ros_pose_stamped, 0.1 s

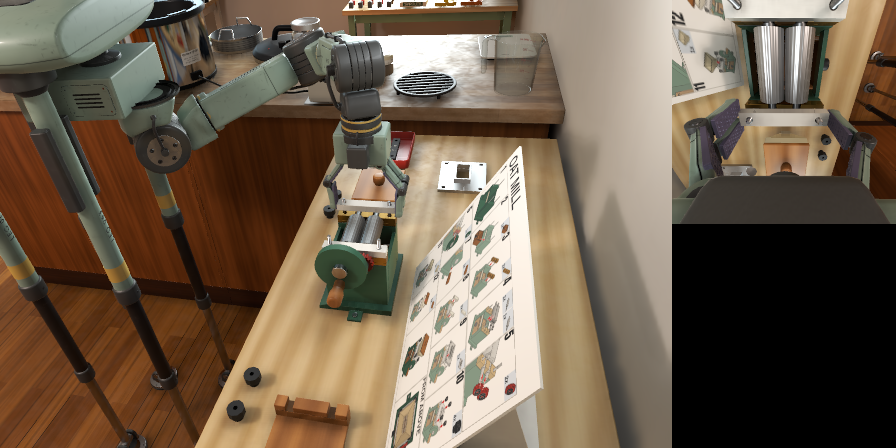R 671 -183 136, 0 0 -100, -99 12 0, 103. Base. Camera 750 -908 645, -15 79 -60, 99 12 -9
pose: {position: {x: 0.6713, y: -0.1828, z: 0.1361}, orientation: {x: 0.665, y: -0.747, z: 0.001, w: 0.000}}
gripper: {position: 0.1031}
base: {forward: 0.0000, left: 0.0000, turn_left: 0.000}

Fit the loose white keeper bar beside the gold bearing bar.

pose: {position: {x: 0.6704, y: -0.1830, z: 0.1367}, orientation: {x: 0.665, y: -0.747, z: 0.001, w: 0.000}}
gripper: {position: 0.0910}
